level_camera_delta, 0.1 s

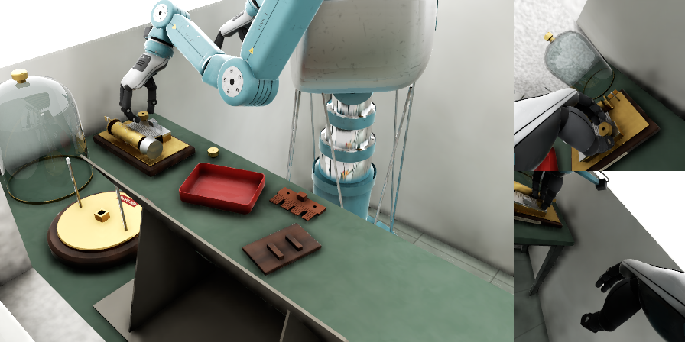R -66 522 1275, 0 100 0, -98 0 22, 55, tips 15 12 124, 21 82 126, 4 82 125. L -273 546 1028, 0 100 0, 63 0 78, 31, tips 15 -24 124, 24 -70 125, 6 -70 125. Base. Camera 617, -1 57 82, 100 1 0

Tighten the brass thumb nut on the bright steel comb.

R500500500500500500501t500499500i500501500m500500500 L501501501500500500499t500500500i500501500m500500500 B500500500
